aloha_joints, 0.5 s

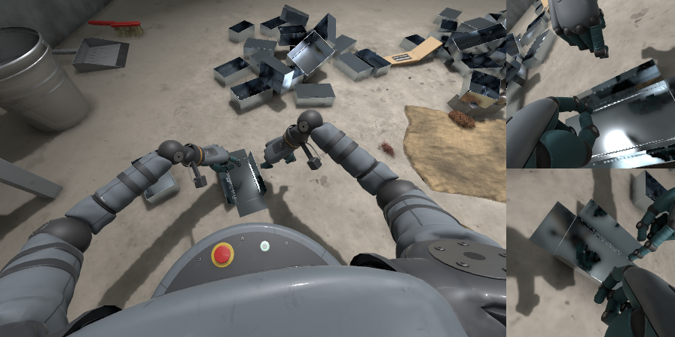R joints 34 37 -40 92 62 -80 -61, 433 -163 83, 14 -27 -95, 0 96 -27, 28, tips 16 17 107, 16 77 108, 6 43 74, -10 40 66, -22 39 60. L joints 43 33 -63 89 65 -50 -21, 448 40 73, 1 -2 -100, -45 89 -2, 0, tips 32 -78 94, 29 -108 122, 5 -40 64, -10 -37 59, -22 -37 55. Torso joints 20. Head -10 60. Camera 118 -12 644, 49 -9 -87, -17 -98 0
[0.748, 0.581, -1.093, 1.551, 1.133, -0.877, -0.372, 0.00, 0.032, -0.078, 0.094, 0.029, -0.108, 0.122, 0.005, -0.040, 0.064, -0.010, -0.037, 0.059, -0.022, -0.037, 0.055, 0.587, 0.641, -0.702, 1.606, 1.085, -1.390, -1.067, 0.29, 0.016, 0.017, 0.107, 0.016, 0.077, 0.108, 0.006, 0.043, 0.074, -0.010, 0.040, 0.066, -0.022, 0.039, 0.060, 0.020, -0.174, 1.047]

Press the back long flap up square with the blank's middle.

[0.793, 0.811, -1.112, 1.766, 1.197, -1.104, -0.439, 0.00, 0.032, -0.078, 0.094, 0.029, -0.109, 0.122, 0.005, -0.040, 0.064, -0.010, -0.037, 0.059, -0.022, -0.037, 0.055, 0.689, 0.672, -0.664, 1.420, 1.207, -1.503, -1.187, 0.29, 0.016, 0.017, 0.106, 0.016, 0.077, 0.108, 0.006, 0.043, 0.075, -0.010, 0.040, 0.066, -0.021, 0.039, 0.060, 0.020, -0.175, 1.046]
